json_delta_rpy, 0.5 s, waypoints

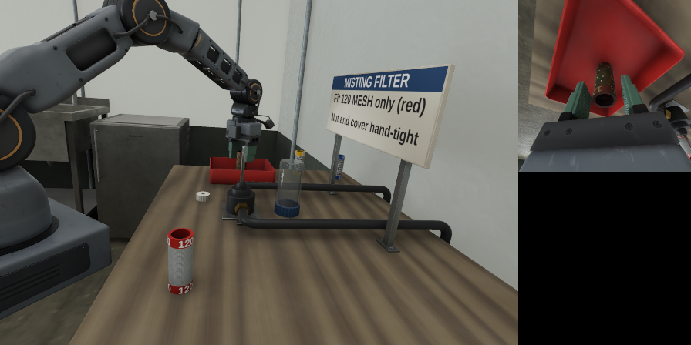R 616 -89 71, 0 1 -100, -15 -99 -1, 50. Base. Camera -89 -548 264, 84 47 -28, 51 -86 8

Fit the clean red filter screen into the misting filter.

{"arm": {"position": {"x": -12.2, "y": -2.2, "z": 36.6}, "rotation": {"roll": 0.0, "pitch": 0.0, "yaw": -2.9}, "grip": 0.69}, "base": {"forward": 0.2, "left": 0.0, "turn_left": 0.0}}
